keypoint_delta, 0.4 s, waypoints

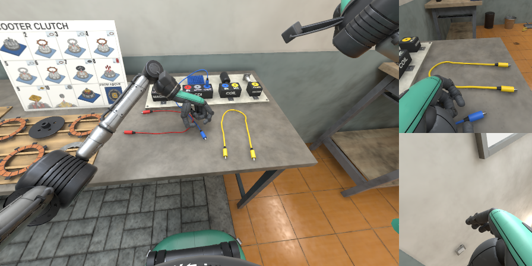R 348 77 440, 58 51 64, 4 -80 60, 96, tips 15 -12 123, 21 106 124, 4 106 125, -13 107 122, -28 104 102. L 6 369 330, 21 84 -49, -92 0 -39, 14, tips 17 -27 106, 17 -68 108, 6 -44 74, -10 -40 66, -21 -39 60. Base. Head -6 42. Camera 405, 1 77 63, 100 -2 0

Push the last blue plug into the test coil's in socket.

R500500500t500500500i500500500r500500500 L514531489496500499504500502t500500500i500499500m500500500r500500500l500500500 B500500500 E502499
